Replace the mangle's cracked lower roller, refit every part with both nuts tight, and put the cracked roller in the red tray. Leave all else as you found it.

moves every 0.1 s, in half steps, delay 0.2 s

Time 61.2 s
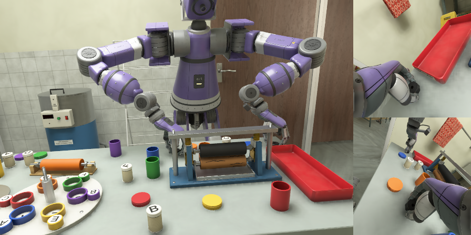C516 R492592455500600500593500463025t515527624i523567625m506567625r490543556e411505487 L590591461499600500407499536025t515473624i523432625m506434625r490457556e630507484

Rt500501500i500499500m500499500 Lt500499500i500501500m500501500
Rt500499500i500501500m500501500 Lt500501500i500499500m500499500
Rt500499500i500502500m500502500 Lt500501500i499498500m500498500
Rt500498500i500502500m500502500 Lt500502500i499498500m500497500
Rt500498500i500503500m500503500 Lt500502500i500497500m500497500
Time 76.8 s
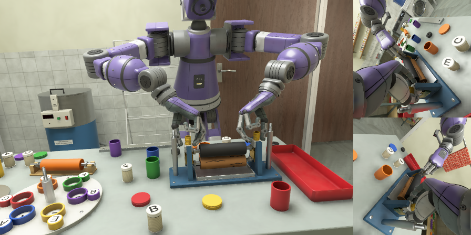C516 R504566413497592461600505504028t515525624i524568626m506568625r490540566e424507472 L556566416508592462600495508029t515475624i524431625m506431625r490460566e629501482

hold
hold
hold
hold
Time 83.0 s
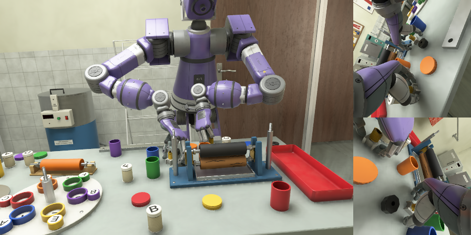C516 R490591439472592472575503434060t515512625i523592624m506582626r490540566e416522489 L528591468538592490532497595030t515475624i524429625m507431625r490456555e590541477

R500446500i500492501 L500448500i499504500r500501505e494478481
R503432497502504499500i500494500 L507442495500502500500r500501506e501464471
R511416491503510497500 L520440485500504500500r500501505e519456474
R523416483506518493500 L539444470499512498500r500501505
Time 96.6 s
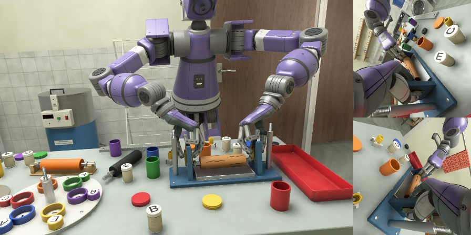C516 R504576413501590456600502506022t515528624i524565626m506565626r490540566e425524479 L556576416504590456600498507021t515472625i524436626m506436626r490460566e628498480

Rt505542478i497479491m499479489r500500497 Lt504466484i498517493m499516492r500500497
R500492500i497479492r500500497 L500490500t504467485i498518493m499517492r500500497
R500476500t505541479i497478491m500479490r500500497 L500476500t504468487m499516493r500500497
R500458500t505539479r500500497 L498458501t503469487i497517494r500500497
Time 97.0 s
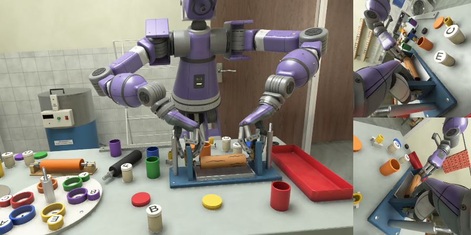C516 R503576413501590456600502506018t515531623i523564625m505564625r490540563e425524479 L556576416504590456600498507018t515469624i524437625m506437625r490460563e628498480

R500446500t505537482i497479492m499480491r500500497e492474492 L498444501t503471489i497516495m500515494r500500497
R501438502t504534484i497481493m496481492r500501497e492470491 L501436502t503473490i497515495m500513494
R499436503t504531486i497483494m496483492r500501497 L501436502t503475491i498514496m500512495r500499498
R500438500t503529488i498485495m497484493 L496450506500498500500t502477492i498512496m500511495r500499498
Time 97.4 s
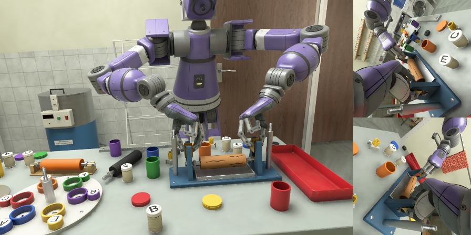C516 R504569413501590455600502505017t515531623i524564625m509564625r490540560e424521479 L556569416504590456600498507018t515470624i524437625m505437625r490460559e629495481

R498438494500502500500t503527489i499485495m499486494r500501498 L486460513500494500500t502478493m500510496
R496446491500504500500t503526490i499486495 L474476526502486499500t502479493i498511496r500499499
R493460483500506500500t503525490m500487494r500501499 L462490538502474499500t502479493
R490478476502506499500t502525491m500487495r500501500 L457502542500468500500r500498499
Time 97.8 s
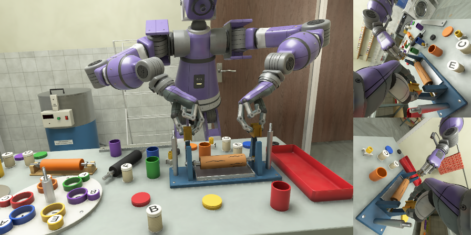C516 R503557413501590456600502505018t516531624i523564625m506564625r490541557e423516477 L556558417505590456600498508018t515470624i524437626m506437625r490459557e631490483

R487492469500506500500 L461508536498464501500t502477492i499512496m499511495
R484508463500508500500t502527489m500487494 L467514529498462501500t502475491i499513496m499512495
R482524458500512500500 L471516523498462501500t502474491
R480538454500516500500 L473518523501462502500
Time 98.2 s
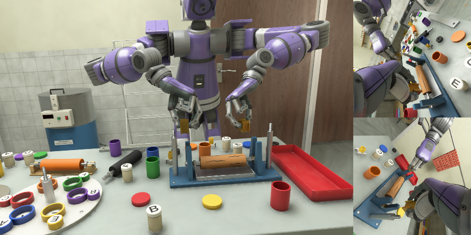C516 R501550408499590456600502501018t516530624i524564625m506563625r490543556e424514475 L547557426515590459596498530018t515470624i523437625m506437625r490457556e629492481

R480550452499518498500 L475520522501462502500t502475491e464532472
R480554454497520499500t503529488i498486495m499486494 L478522520500464500500e460530472
R481558456498520501500 L479524518498464501500t502477492e453534472
R485560459500520500500 L479528518498462501500
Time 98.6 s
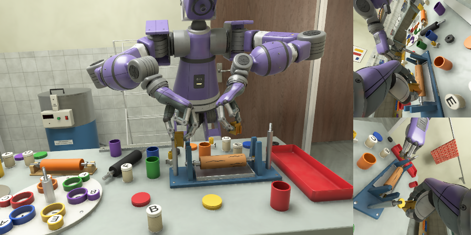C516 R498556399495590457600502492018t516530624i524564625m507564625r490543556e427517473 L543561430524590464585498552018t515470624i524437626m506437625r490457556e622500475

R485560461500518500500 L481530517500462500500
R484560463498516501500 L482532514500464500500
R486560467497514499500 L484534513500464500500
R488560472499510498500 L486542513500464500500
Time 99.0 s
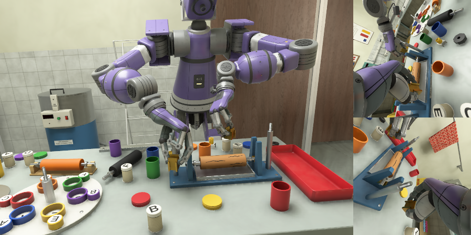C516 R494569390489590458597501477018t516531624i524564625m507564625r490543556e432522472 L538566434533590471568499574018t515470624i524437626m506437625r490457556e612509470

R491552478500506500500e523514492 L487550510500464500500e446544490
R495540487e517508495 L489556509499468498500t502478492i498512496m500511495e451542497
R498532494e513510499 L492560506499476498500e462542503
R500524500t503528489m498486494e509510501 L495554504500486500500e477534508
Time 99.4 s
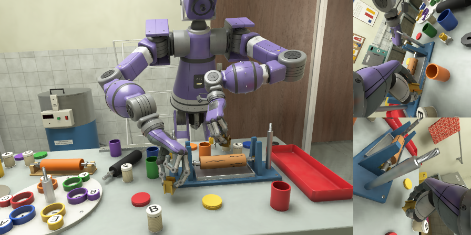C516 R490583383486590459595501468018t516531624i524564625m507564625r490543556e437526470 L535576437540590482543499590018t515470624i524437626m506437625r490457556e602518467

R501518502e504508500 L499542503e490522507
R502510499 L501526502
R500510500 L500518500
L500510500
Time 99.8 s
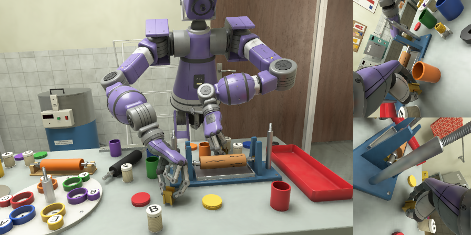C516 R490589382485590459595501468018t516530624i524564625m506564625r490543556e439528470 L534587438542590487532499595018t515470624i524437626m507437625r490457556e596525468

R498502501
L500500500
R500500500 Lt503477492
hold
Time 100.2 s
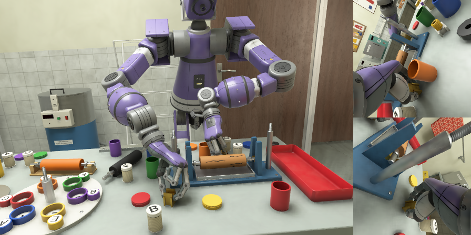C516 R490590382485590458595501468018t516531624i524564625m506564625r490543556e440529470 L534590438542590487532499595018t515470624i524437625m507437625r490457556e596527469

hold
Rt501515495i499493498m500493497 L500500500t501488497i499506498m499506498
Rt499500500i500499500m500499500 Lt499500500i500501500m500500501
Rt500499500i500501500m500501500 Lt500501500i500499500m500499500
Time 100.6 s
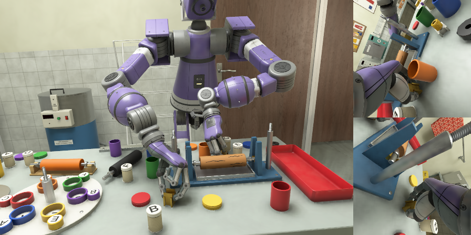C516 R490590382485590459595501468018t516531624i524564625m506564625r490543556e440529470 L534590438542590487532499595018t515470624i524437626m507437625r490457556e595527469

Rt500499500i500502500m500502500 Lt500501500i500498500m500498500
Rt500499500i500502500m500502500 Lt500501500i500497500m500498500
Rt500498500i500503500m500503500 Lt500502500i500497500m500497500
Rt500491500i500508500m500508500r500499504 Lt500508500i500492500m500492500r500502504
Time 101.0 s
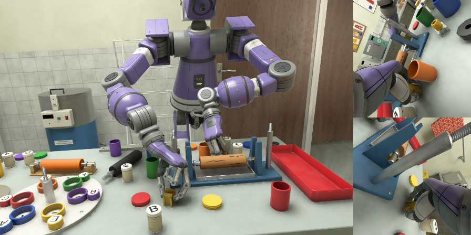C516 R490590382485590458595501468022t515528624i524565625m506565625r490543556e440529470 L534590438542590487532499595022t515473625i524436626m507436626r490457556e595527469

Rt500487500i500513500m500513500r500498506 Lt500512500i500488500m500487500r500501505
Rt500487500i500512500m500512500r500497507 Lt500512500i499487500m500487500r500501505
Rm500508500r500499505 Lr500501506
Ri499503500r500500504
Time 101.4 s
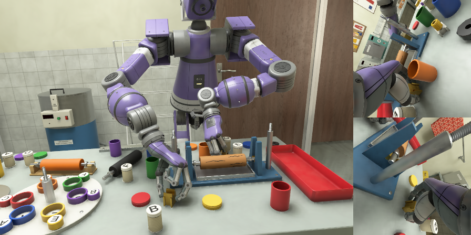C516 R490590382485590459595501468038t515520624i524574625m506573625r490542559e440529470 L534590438542590487532499595037t515480625i524427626m507427626r490458559e595527469

Lr500501504
Lm499500500
hold
hold
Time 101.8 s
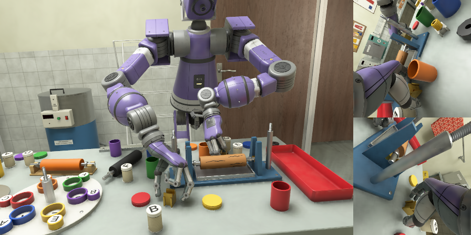C516 R490590382485590459595501468054t515512624i523581625m506581625r490541566e440529470 L534590438542590487532499595053t515487625i523419626m506419626r490460566e595527469

hold
R500494500 L500496500
R500482500 L500490500
R500468500 L500482500
R500458500 L500474500
R493454503 L500470500
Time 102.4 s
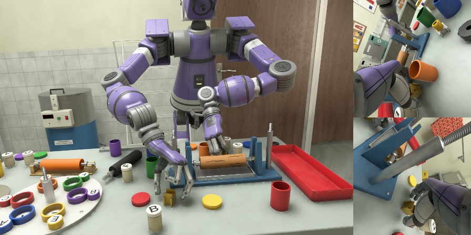C516 R490589382485590459595501468054t515512624i523581625m506581625r490541566e439528470 L534589438542590487532499595054t515488625i523419626m506419626r490460566e596526469

R479456511500502500500 L500468500
R455462521501506497500 L499470498500498500500
R432468534504514494500 L500472496e501482493
R415474541505522491500 L498474490502496504500e503482492
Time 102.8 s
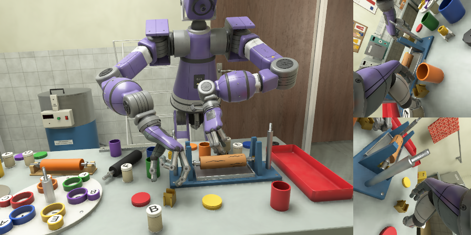C516 R488579383485590458595501468054t515512624i523581625m506581625r490541566e435524471 L534583438542590487532499595054t515488625i523419626m506419626r490460566e597524468

R410482545506526489500 L497474482501494508500
R411486542507530486500 L498476475502490510500
R418488537506532484500 L498478475503488512500
R424494537504534485500 L498482475504488514500
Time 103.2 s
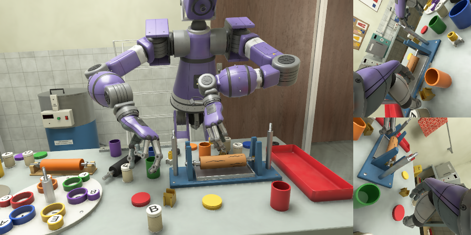C516 R471574391485592463589497454054t515512624i523581625m506581625r490541566e421521482 L534577436539591489529499596054t515488625i523419626m506419626r490460566e597521467

R428496535504536485500e457470553 L498484475504488514500
R432496534502536484500 L499486477504490514500
R433496531502534484500 L499488477502490514500
R437498531502532484500 L500490478502488514500
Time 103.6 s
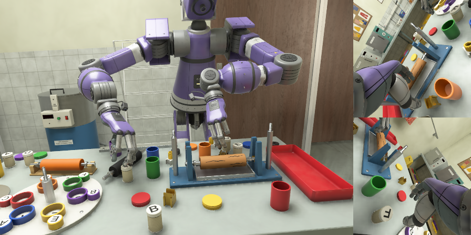C516 R453571400487595471571488431054t515512624i523581625m506581625r490541566e410515494 L533573430530595495520499598054t515488625i523419626m506419626r490460566e598520467

R435498530500534485500 L500490478502488514500
R435500532498534486500 L500492478501488513500
R434502533497536484500 L499492477499488513500
R432502534496536485500 L499492477499488513500
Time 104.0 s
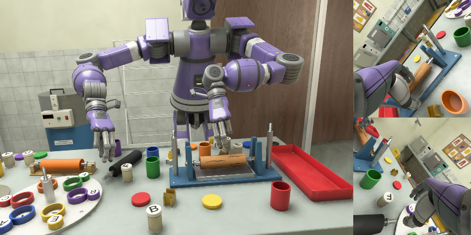C516 R441571406491596473553482417054t515512624i523581625m506581625r490541566e404509504 L532571426522598498513499599054t515488625i523419626m506419626r490460566e600520467

R430502534496534485500 L499494477501488513500
R430502534495532487500 L496496476501490513500e502496499
R437504531495528487500 L497496477500492511500
R439504530495526489500 L497496477498492512500
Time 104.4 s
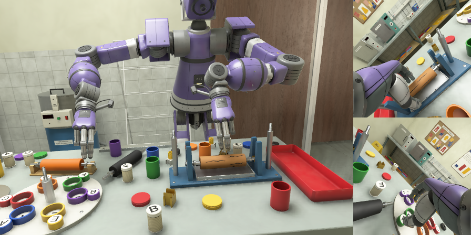C516 R424571415495596472525474407054t515512624i523581625m506581625r490541566e400501514 L532570421511599501503499600054t515488625i523419626m506419626r490460566e600520468

R439506530494524492500 L498500479499492509500
R435506532494522492500 L498502479499494507500
R432508535494520492500 L498504481501494506500
R430510534495516493500e496488521 L497506484500496504500
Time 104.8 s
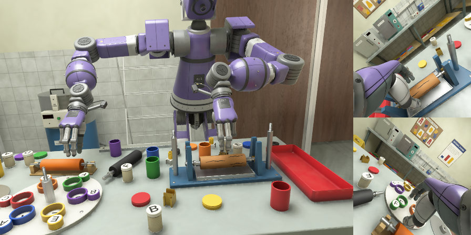C516 R411573421497595469506469405054t515512624i523581625m506581625r490541566e398493518 L531569416504600501497499600054t515488625i523419626m506419626r490460566e600520468

R435516532496512495500 L498510486499498503500
R450518526 L499512492499498503500
R469522520 L498512496
R486512508 L499506498
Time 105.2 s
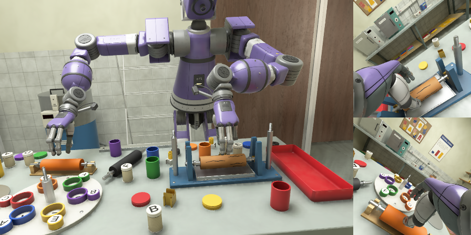C516 R397575428497594466495466406054t515512624i523581625m506581625r490541566e398489522 L530571413501600501494499600054t515487625i523419626m506419626r490460566e599521467

hold
hold
hold
hold
R500520500499498498500 L500520500
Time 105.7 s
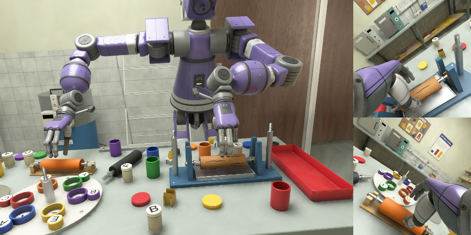C516 R394577430497594466494466406054t515512624i523581625m506581625r490541566e398490523 L530572413500600501494499600054t515487625i523419626m506419626r490460566e598522468

R501538502499496498500 L500538500
R503544501 L500544500
R500538500 L500536500
R500528500 L500528500e497506503
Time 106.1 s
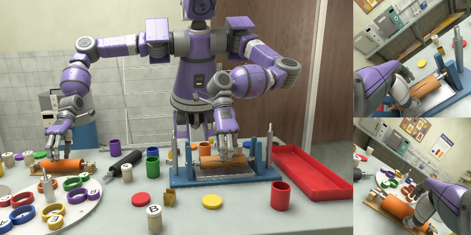C516 R395582430499594466496466406054t515512624i523581625m506581625r490541566e398492521 L530577413500600501494499600054t515487625i523419626m506419626r490460566e598524469

R500518500 L500518500e498502501
R500510500 L500508500
hold
hold
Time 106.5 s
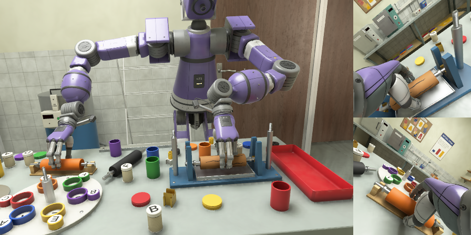C516 R395588430499594466496466406054t515512624i523581625m506581625r490541566e398496519 L530582412500600501494499600054t515487625i523419626m506419626r490460566e597526469

hold
Rt500507500i500494500m500494500 Lt500494500i500505500m500506500
Rt500512500i500489500m500489500 Lt500489500i500511500m500512500
Rt500513500i500488500m500488500 Lt500488500i500512500m500513500
Rt500511500i500489500m500488500 Lt500489500i500512500m500511500
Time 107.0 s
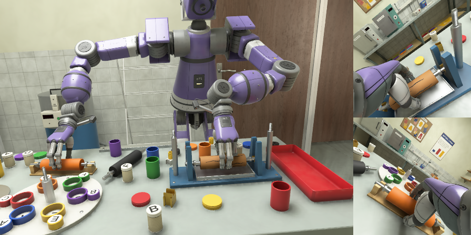C516 R395588430499594466496466406048t515515624i523578625m506578626r490541566e398497519 L530583413500600501494499600048t515485625i523421626m506422626r490460566e597526470

Rt500505499i500497499m500497498 Lt500499499i500502499m500502499
Rt502524493i499489497m499490495r500500498 Lt502482495i499508497m500509496r500500499
Rt504540483i498481493m499482491r500500497 Lt504464487i498516494m499517492r500500497
Rt505543480i497478493m499480491 Lt505454479i497523492m499523489
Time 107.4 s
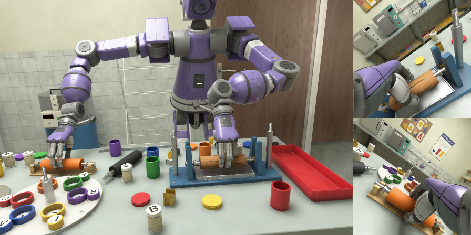C516 R395588430499594466496466406035t515521625i524571626m506571626r490541566e398497519 L530583412500600500494500600036t515480625i524429626m506429626r490460566e597526470

R500488500t505544480i497475492m499476491r500500497 L500488500r500500497
R500466500r500500497 L500470500t505455480i498524493m499524490r500500497
R507446497 L500448500497500499500t506456480i498524492
R525438498i498476492m500478490r500500497 L501432502i498525492r500500497
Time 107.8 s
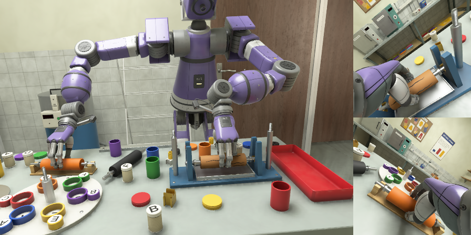C516 R395588430499594466496466406032t515524624i523571625m506571625r490541562e398496519 L530583413500600501494499600032t515477624i523430625m506430625r490460563e597526470

R546440496t505542481i498478493m500479491 L500426500500500500500e507466486
R560444492502500499500t504540483i498479494m500481492r500501497 L500432500t504458482i498523493m501521491r500499497e505466487
R570448490504498498500t504539484i498480494 L502436499t504460483i498522493e506468489
R580448490504498498500t504537485m500482493r500501498 L508420499500506500500t503461484i498521494m501520492r500499498e516460491
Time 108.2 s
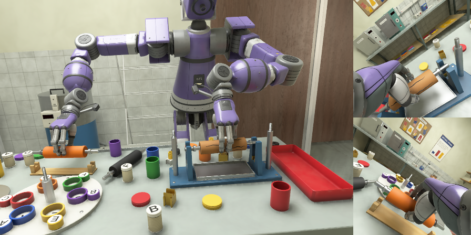C516 R402575429499594466496466406032t515523624i524570625m506570625r490541558e398489523 L530568413500600500494500600032t515477624i523430625m504430625r490459559e599521467

R593448489504498500500t504536486i498481494r500501499 L520402500500516500500t503462485i498520494m500519492r500499499e530450494
R597448489506498499500t503535486m500483493r500501499 L539402499500526500500t503463485e551448507
R599450488508498499500t503535487i497482495 L555418501500534500500t503464486i498519494m499519492r499499499e565456520
R602450485508496499500 L565436499500538500500t503465487e572464532
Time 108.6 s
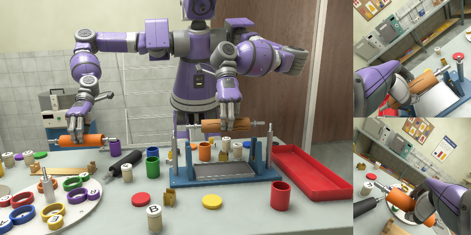C516 R419564426499595469497469405032t515523624i524570625m507570625r490542556e398484522 L533551412500600500502500600032t515477624i524430625m507430626r490458557e602513466

R603454486509496501500 L569460499500540500500i498518495m499518493e571476539
R598456486508498499500 L566476498500540500500e564484542
R603458486508496499500 L566486498500540500500e557490543
R605460486509496501500 L563496499500540500500e549494542
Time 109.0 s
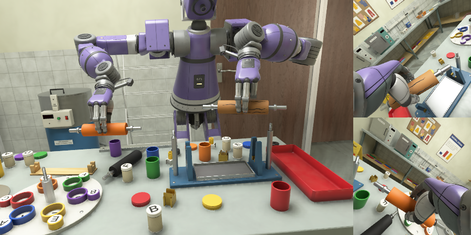C516 R441555424500597475498475403032t515523624i523570625m507570625r490543556e398489518 L546539412500600499529500596032t515477624i524430625m507430626r489457556e616505472

R605464486511496500500 L561504500502538499500t504466488i497517495e540496537
R607464485511496500500 L560508498500538500500e532498534
R605470486511496500500 L558514497500540500500t504467488e525502528
R607470487509498501500 L556516498500540500500t504465487i498518495
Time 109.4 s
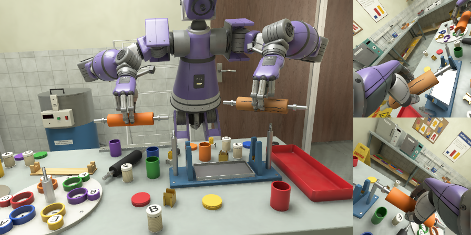C516 R460548421501598481500481402032t515523624i523570625m507570625r490543556e404513506 L558539412500600500553500585032t515477624i524430625m507430626r489457556e627504480

R607476487509498501500 L555522501500540500500t504463485i498519494m498519492
R607480485509498501500e591518407 L552524500500540500500t504461484i498520493m498520491
R609486486509496501500t504536487e594508414 L552530500500540500500
R607492485509498501500e595506427 L549536498499540498500
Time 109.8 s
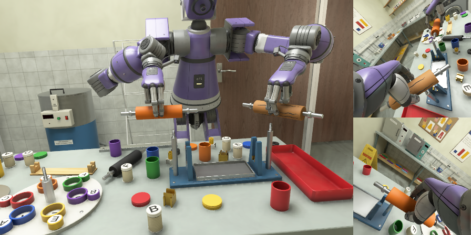C516 R486542418501599490502490401032t515523624i523570625m507570625r490543556e422526484 L572544412500600500577500563032t515477624i524430625m506430626r489457556e632505486

R609502486508498499500e598506439 L550542500499540498500t504459483i497521493m500521491
R609512486506498499500e596506450 L548548499499540498500t504459482
R601528487504498500500e588510467 L546556500500538500500m499521491
R591548489504498500500e575518483 L543570499500540500500
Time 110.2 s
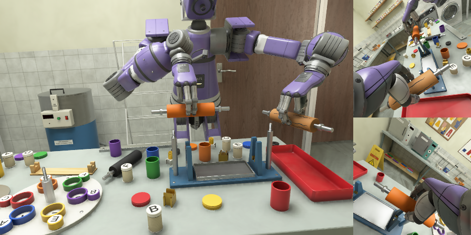C516 R509541415501600496504496400032t515523624i523570625m507570625r490543556e442528468 L582552411500600500592500539032t515477624i524430625m507430625r489457556e631508487

R579564490e561524496 L541582500499538498500
R550570494502500499500e535526507 L529580501499528498500
R525564498e516524513 L515566500499516498500
R509550501e504520514 L507550501499508498500
